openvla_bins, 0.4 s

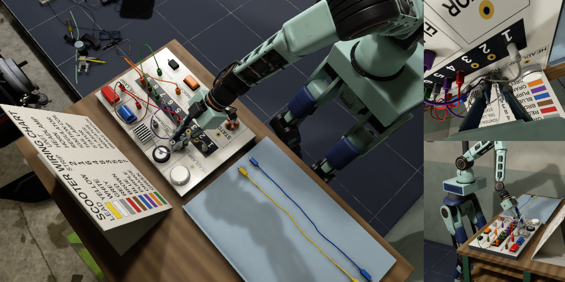R -104 -1 973, -61 56 57, 42 83 -37, 18. Base. Camera 945, 1 -41 -91

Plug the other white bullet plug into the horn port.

128 127 126 128 128 128 0 128 128 128
